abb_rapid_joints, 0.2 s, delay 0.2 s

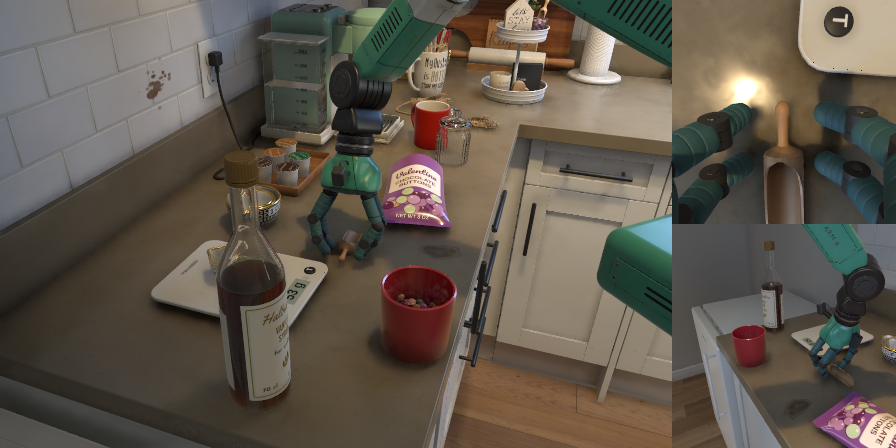R joints -30 59 83 24 47 -38, 494 335 933, -24 20 -95, 64 77 1, 38, tips 19 -27 147, 18 27 147, -18 28 147, -18 -28 147. Torso joints 927. Camera -212 669 1419, 79 -36 -49, -41 -91 0
MoveAbsJ [-29.9,59.1,82.6,23.7,47.1,-38.2], vmax, fine, tool0;
g_MoveTo 37.5;
Set_thumb [18.5,-26.9,146.8];
Set_index [18.4,26.6,146.9];
Set_middle [-18.4,28.2,146.7];
Set_ring [-18.4,-28.3,146.9];
Set_torso [927.3];

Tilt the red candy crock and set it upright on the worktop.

MoveAbsJ [-29.9,57.9,82.9,23.4,47.9,-37.7], vmax, fine, tool0;
g_MoveTo 61.3;
Set_thumb [18.5,-43.5,146.8];
Set_index [18.4,43.9,146.9];
Set_middle [-18.4,44.0,146.8];
Set_ring [-18.4,-44.0,146.8];
